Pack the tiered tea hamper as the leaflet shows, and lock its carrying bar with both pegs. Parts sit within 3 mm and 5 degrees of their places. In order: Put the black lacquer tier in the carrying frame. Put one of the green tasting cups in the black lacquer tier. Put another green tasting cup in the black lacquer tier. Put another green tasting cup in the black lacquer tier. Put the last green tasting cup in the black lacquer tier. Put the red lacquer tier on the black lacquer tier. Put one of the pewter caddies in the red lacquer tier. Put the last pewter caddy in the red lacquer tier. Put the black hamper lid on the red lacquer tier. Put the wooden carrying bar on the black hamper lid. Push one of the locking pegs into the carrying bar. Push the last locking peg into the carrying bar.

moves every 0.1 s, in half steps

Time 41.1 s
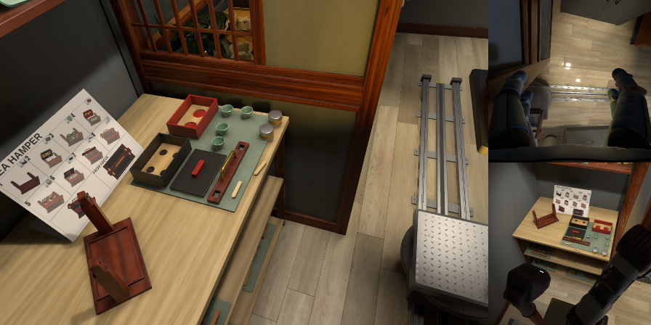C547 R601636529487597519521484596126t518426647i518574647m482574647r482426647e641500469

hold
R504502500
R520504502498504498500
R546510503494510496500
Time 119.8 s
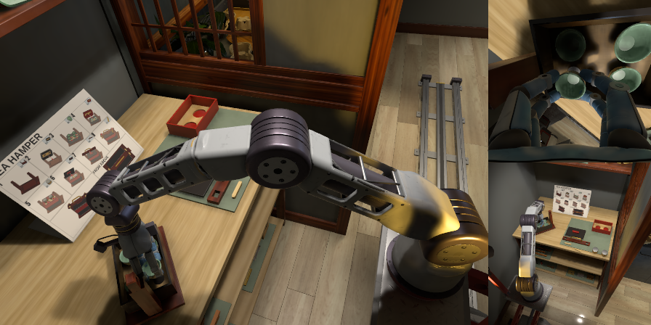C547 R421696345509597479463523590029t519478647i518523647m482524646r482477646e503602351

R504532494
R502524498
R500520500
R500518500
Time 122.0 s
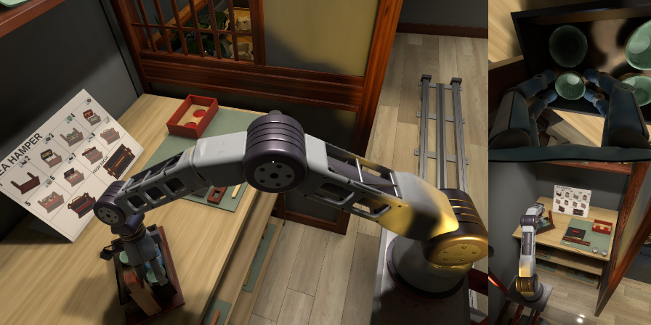C547 R421702345509597479463523590044t518470647i518530647m482530647r482471646e502604351

hold
R500486500r500498500
R500460500
R496436514r500499500
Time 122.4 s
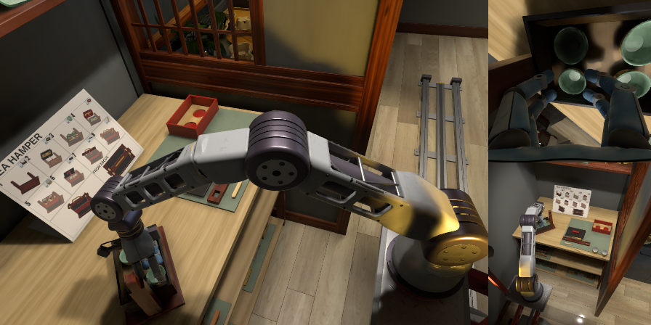C547 R421697345509597479463523590044t518470647i518530646m482530647r482469646e503602351

R491424534500498500500r500501500
R493436562504494502500
R504466588508488506500
R512490604512484506500
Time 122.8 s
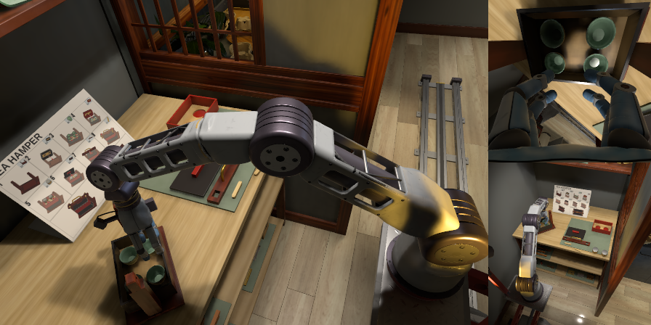C547 R421686360508598484457518588044t518470647i518530646m482530647r482470646e506599356

R516496608512484508500
R516498606512484508500
R518498608512484508500
R518500608514484508500
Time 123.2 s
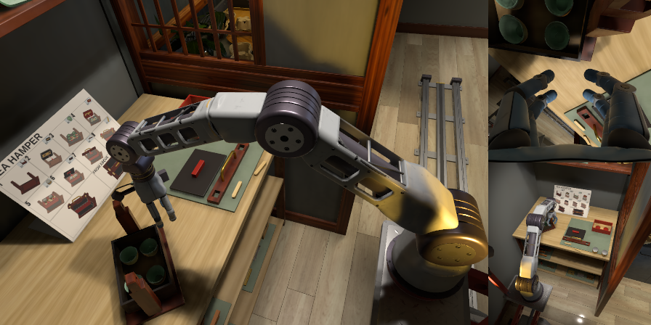C547 R424686384503600493446508584044t518470647i518530646m482530647r482470646e509596365

R518498608514484508500
R516500606514484508500
R516500608514484508500
R518498608512482508500
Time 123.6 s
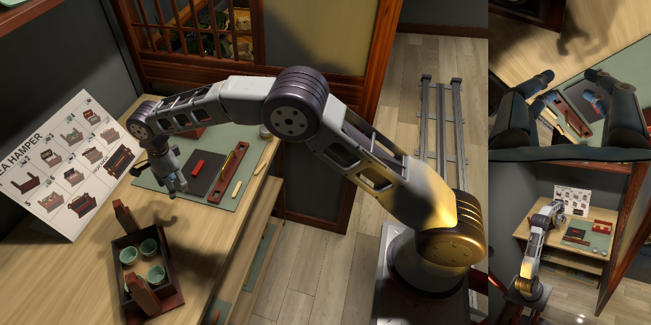C547 R427685408498600503436496576044t518470647i518530646m482530647r482470646e513594373

R518500608512484508500
R518500608514484508500
R516500608514484508500
R516498608514484508500
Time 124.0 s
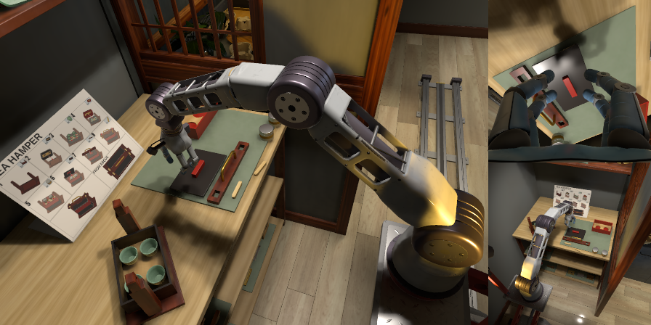C547 R431685432491599511427486567044t518470647i518530646m482530647r482470646e517595382

R516500608512484508500
R518500608512482508500
R518498608514482508500
R516498608514484508500
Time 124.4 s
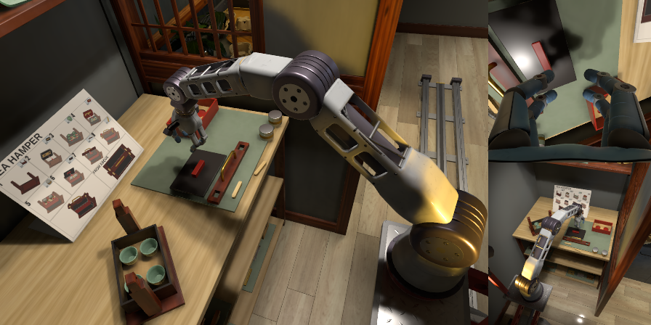C547 R434685455483597519420476555044t518470647i518530646m482530647r482470646e520597391

R516500608512484508500
R518500608512484508500
R518498608514484508500
R516500608514484508500
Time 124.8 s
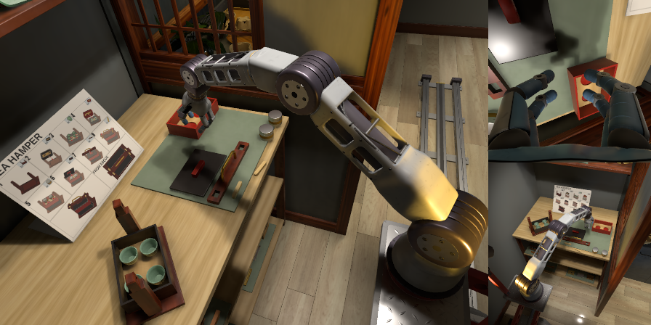C547 R438685482474593525415466540044t518470647i518530646m482530647r482470646e523605405

R516500608512484508500
R518502606512486508500
R518504604512486508500
R514512584510488508500
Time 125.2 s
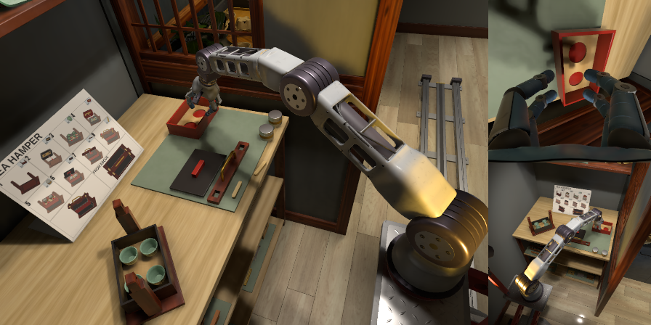C547 R441685502467590529414459530044t518470647i518530646m482530647r482470646e525614414

R507528554506492504500
R503526524504496502500
R500516508
hold
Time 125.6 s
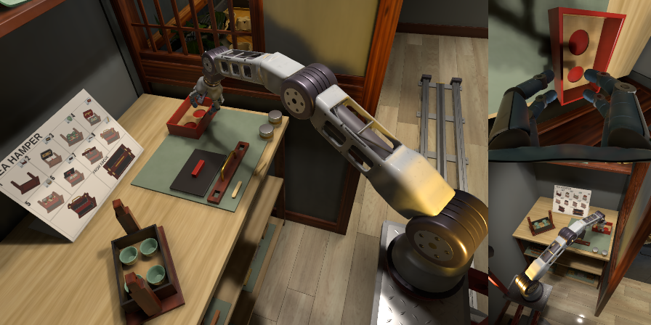C547 R442690507465589530413457526044t518470647i518530646m482530647r482470646e526620418

hold
hold
R500500500
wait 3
R500518500t500503499i500499500m500498500r500501500
R500538500t500507499i500495500m500495500r500505500
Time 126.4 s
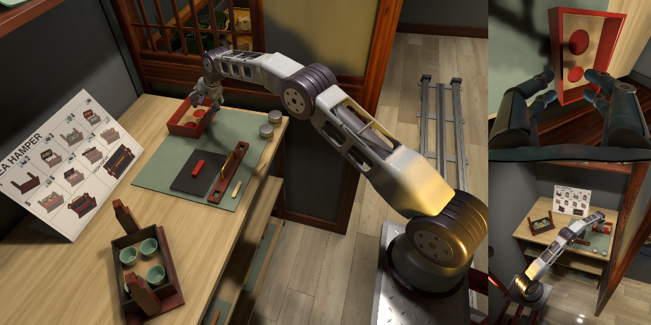C547 R442691507465589530413457526044t518470647i518530646m482530647r482470646e526620418

R500548500t500509500i500492500m500492500r500508500
R500546500t500510500i500489500m500490500r500511500
R500542500t500505500i500494500m500495500r500505500
R500534500t500504500i500495500m500495500r500505500
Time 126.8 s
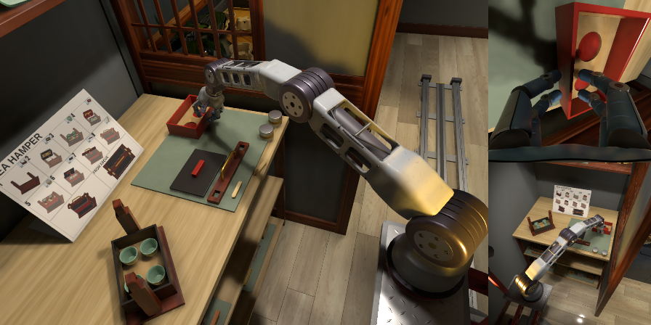C547 R442701507465589530413457526023t518481647i518520646m482521647r482480646e525623419

R500520500t500502499m500497499r500502499
R500508500t500507498i500491497m500490497r500510497
Rt500501500i500498500m500498500r500502500
Rt500503499i500495498m500495499r500505499
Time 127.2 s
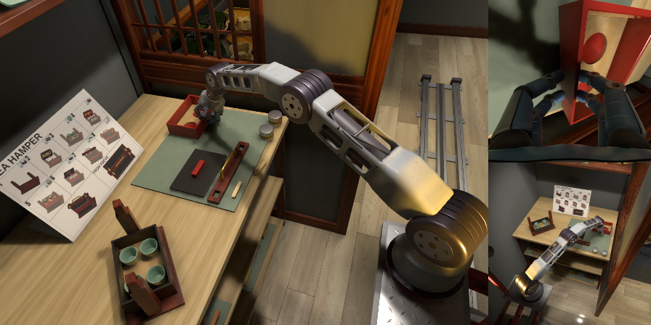C547 R442704507465589530413457526013t518486645i518515645m482514645r482486645e524624419

Rt500498502i500502502m500502502r500497502
Rt500503501i500498501m500498501r500502501
Rm500498501r500502501
Rt500505500i500496500m500496500r500504500
Rt500505500i500495500m500495500r500505500
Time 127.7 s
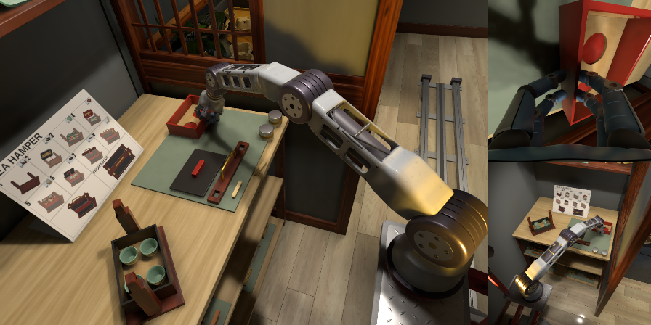C547 R442703507465589530413457526009t518488647i518513646m482513647r482487646e524624419

Rt500505500m500495500r500504500
Rt500500499i500495500m500499500r500505500
Rt500502499i500498500m500498499r500501500
Rt500509496i500490496m500489495r500509496
Rt500515494i500482491m500481491r500517491
Rt500517492i500477487m500476487r500522488
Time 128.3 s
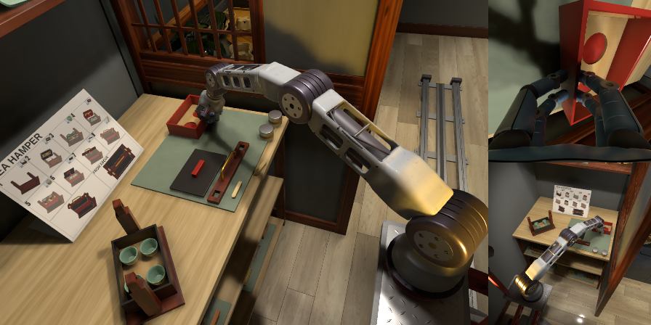C547 R442704507466589530413458526002t518492646i518510647m482510647r482492646e524624419

R500500500500500502500
R500494500r500520490
R500470498
R498442490
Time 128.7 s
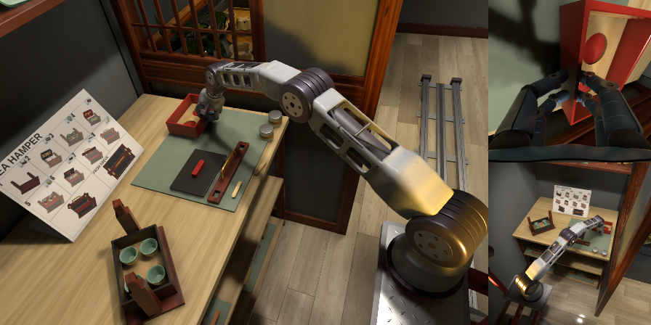C547 R442700507465589530414457526002t518492646i518510647m482510646r482492645e525623419

R495428460502494502500
R492430430502488500500
R490434412502486500500
R490444404500486502500
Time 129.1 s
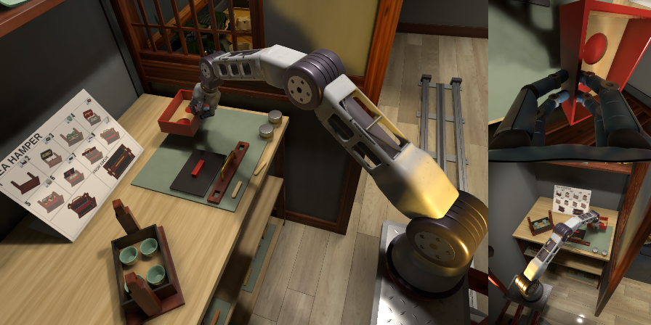C547 R440686491463589528412457519002t518492646i518510646m482510646r482492645e527607410

R490446400500484502500
R490446402502484500500
R490450402502484500500
R490450402500484500500
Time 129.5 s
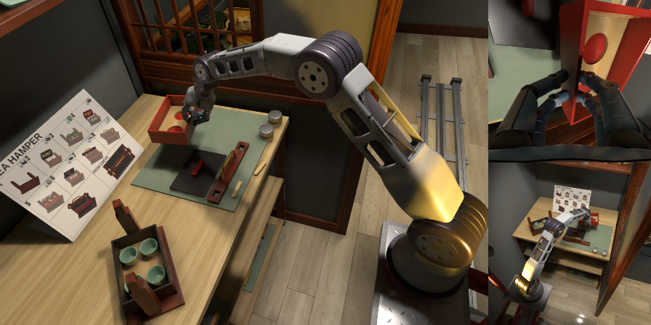C547 R438675469460588524410457507002t518492646i518510646m482510646r482492645e531590397

R490448402500486500500
R488450400500486500500
R488450400502484502500
R488452400502484502500
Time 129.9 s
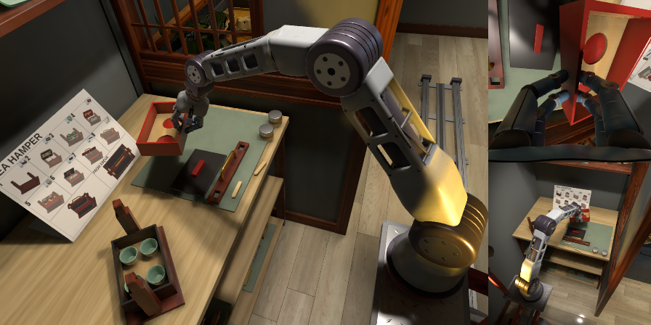C547 R435664448457588521410457497002t518492646i518510646m482510646r482492645e535580385

R490454398500484500500
R490460398500484500500
R488460398500484502500
R488462396500484502500i500477487r500519491
